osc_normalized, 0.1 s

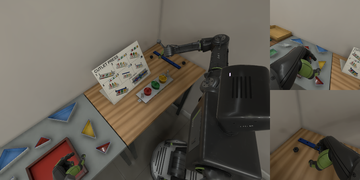R 372 -649 109, 48 -17 -86, -37 -93 -2, 26, tips 15 19 124, 15 76 125, 6 44 74, -10 40 66, -21 40 59. L 523 254 322, 14 -75 -64, -98 -18 -1, 18, tips 15 -24 124, 15 -70 126, 7 -44 74, -10 -40 66, -21 -39 59. Base. Camera 245 258 886, 24 -53 -81, -94 -32 -6

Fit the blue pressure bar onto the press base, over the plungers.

[-0.078, -0.096, -0.080, 0.007, 0.011, -0.051, 0.46, 0.000, 0.000, 0.000, 0.000, 0.000, 0.000, 0.000, 0.000, 0.000, 0.000, 0.000, 0.000, 0.000, 0.000, 0.000, 0.000, 0.000, 0.000, 0.000, 0.000, 0.000, 0.64, 0.000, 0.000, 0.000, 0.000, 0.000, 0.000, 0.000, 0.000, 0.000, 0.000, 0.000, 0.000, 0.000, 0.000, 0.000, 0.000, 0.000, 0.000]
